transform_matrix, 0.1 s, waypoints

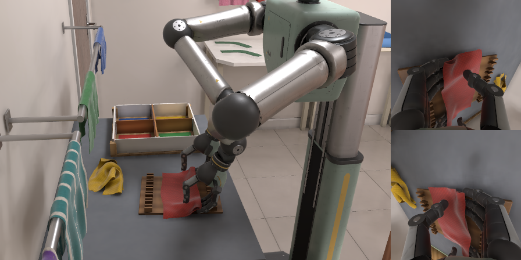R 381 -38 38, 47 -4 -88, -88 10 -47, 28, tips 0 -24 145, 23 22 147, 0 22 146, -23 22 147. L 398 148 37, 46 -5 -89, 88 -9 46, 29, tips 0 24 145, 23 -22 147, 0 -23 146, -23 -22 147. Base. Camera 571 1188 800, -15 -89 -44, -99 15 3
right matrix: -0.105 -0.877 0.469 0.381 -0.994 0.096 -0.043 -0.038 -0.007 -0.471 -0.882 0.038; gripper: 0.028; thumb: 0.000 -0.024 0.145; index: 0.023 0.022 0.147; middle: 0.000 0.022 0.146; ring: -0.023 0.022 0.147
left matrix: 0.107 0.881 0.462 0.398 0.994 -0.095 -0.049 0.148 0.000 0.464 -0.886 0.037; gripper: 0.029; thumb: 0.000 0.024 0.145; index: 0.023 -0.022 0.147; middle: 0.000 -0.023 0.146; ring: -0.023 -0.022 0.147
base: 0.000 0.000 0.000

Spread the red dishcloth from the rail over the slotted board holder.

right matrix: -0.105 -0.882 0.459 0.378 -0.994 0.099 -0.038 -0.037 -0.012 -0.461 -0.888 0.047; thumb: 0.000 -0.025 0.145; middle: 0.000 0.023 0.146
left matrix: 0.107 0.884 0.455 0.395 0.994 -0.096 -0.047 0.149 0.002 0.458 -0.889 0.046; gripper: 0.030; middle: 0.000 -0.024 0.146
